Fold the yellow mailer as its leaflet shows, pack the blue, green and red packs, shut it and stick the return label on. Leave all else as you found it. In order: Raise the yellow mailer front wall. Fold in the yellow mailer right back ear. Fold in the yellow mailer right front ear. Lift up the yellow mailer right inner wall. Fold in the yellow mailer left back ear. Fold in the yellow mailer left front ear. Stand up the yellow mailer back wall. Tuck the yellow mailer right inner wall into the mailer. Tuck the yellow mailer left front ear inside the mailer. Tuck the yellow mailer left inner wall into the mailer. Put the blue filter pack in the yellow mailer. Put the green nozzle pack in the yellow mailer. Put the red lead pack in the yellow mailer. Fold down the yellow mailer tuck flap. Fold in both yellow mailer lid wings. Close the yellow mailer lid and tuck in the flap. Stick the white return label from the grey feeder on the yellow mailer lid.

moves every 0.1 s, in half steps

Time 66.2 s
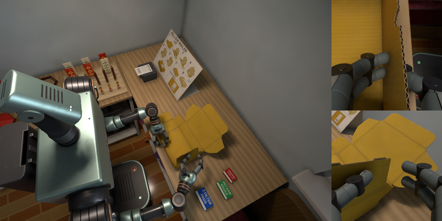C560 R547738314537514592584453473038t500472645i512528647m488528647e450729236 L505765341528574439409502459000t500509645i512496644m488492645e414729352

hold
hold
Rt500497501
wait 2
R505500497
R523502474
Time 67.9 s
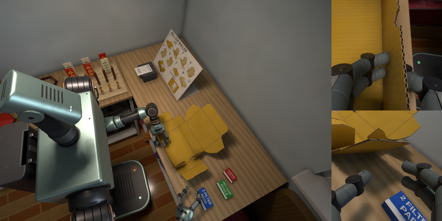C560 R544753275541517590582449473040t500470646i512528647m488528647e450715198 L505765341528574439409502459000t500509645i512496644m488492645e414729353

hold
R501500503
hold
hold
hold
R503502503
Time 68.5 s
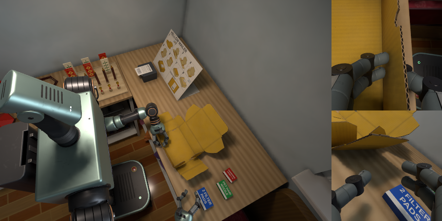C560 R543753271541516590582449472040t500470646i512528647m488528647e449714196 L505765341528574440409502459000t500509645i512496644m488492645e414729352

hold
hold
hold
L484508497501498504500
L470498490501494504500
L459498483499492504500
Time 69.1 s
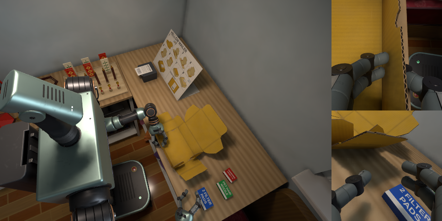C560 R544754272541517590582449472040t500470646i512528647m488528647e450714196 L503765340529575441409501458000t500509645i512495644m488492645e410729350

L456498480499490502500
L457500482499490502500
L464500486499492502500
L481500494
hold
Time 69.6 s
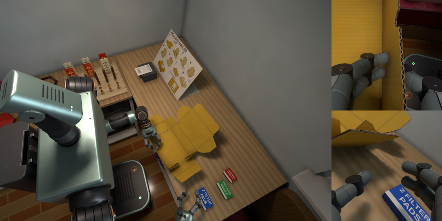C560 R543754271541516590582449472040t500470646i512528647m488528647e450714196 L494764336532575443413500451000t500508645i512495644m488492645e400726344

R499500502
hold
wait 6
L498500499t500485493i500509497m500511496
Lt500495498i500503499m500504499
Lt500501500i500499500m500499500
